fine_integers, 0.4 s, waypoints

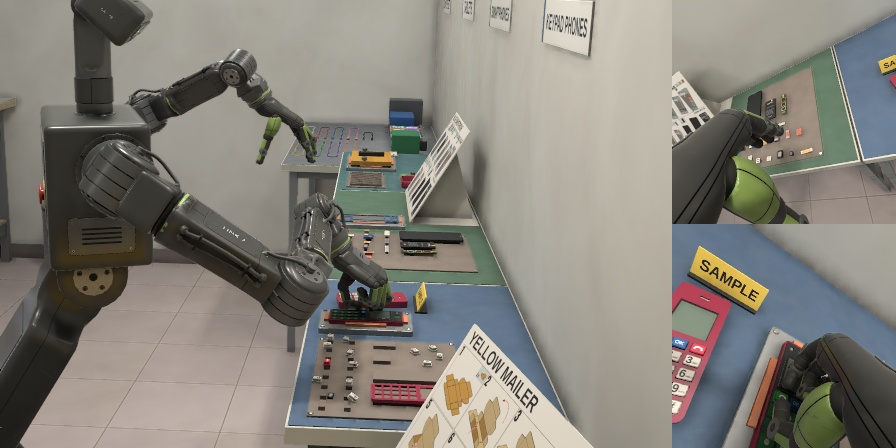R 512 -48 902, -1 9 -100, 90 -43 -4, 4, tips 18 33 106, 18 61 108, 7 43 73, -9 40 63, -22 40 57. L 448 306 1144, 0 0 -100, -100 0 0, 96, tips 15 12 123, 21 -106 124, 4 -106 125, -13 -107 122, -28 -104 102. Base. Camera -83 -1639 1505, 31 92 -24, 95 -31 3
51230,-4801,90168,-25928,-16334,-618,391,1759,3304,10630,1836,6061,10773,651,4328,7275,-948,4025,6292,-2191,4000,5748,44773,30560,114423,22205,-22210,-26,9600,1502,1198,12309,2111,-10565,12424,402,-10618,12530,-1256,-10691,12154,-2815,-10436,10223,0,0,0

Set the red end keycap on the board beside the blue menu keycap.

50412,-5888,91926,-26033,-16349,-527,398,1773,3387,10618,1810,6014,10761,651,4339,7447,-948,4019,6526,-2096,3916,5983,44800,30610,114399,22212,-22223,-27,9600,1500,1195,12310,2112,-10563,12425,402,-10616,12531,-1257,-10692,12153,-2816,-10435,10223,-16,-7,-1
